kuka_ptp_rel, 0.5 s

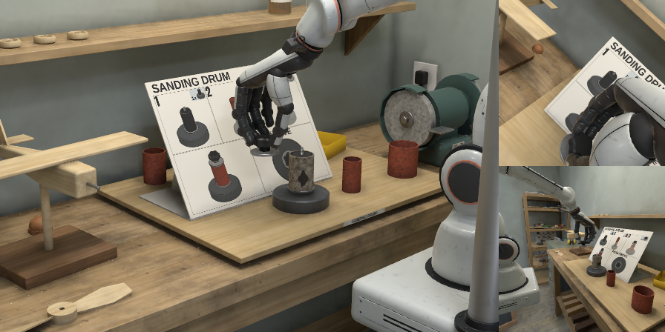R joints -7 -19 129 -3 39 -20, 503 90 207, -1 1 -100, 98 22 -1, 32, tips 21 41 176, 30 93 178, 5 96 178, -18 91 172, -39 94 155. Torso joints 517. Base. Camera -655 1157 660, 71 -63 -31, -66 -75 0

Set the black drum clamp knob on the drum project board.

PTP_REL {A1 -11.88, A2 1.69, A3 1.47, A4 -32.59, A5 3.04, A6 50.88}
GRIP(17.6)
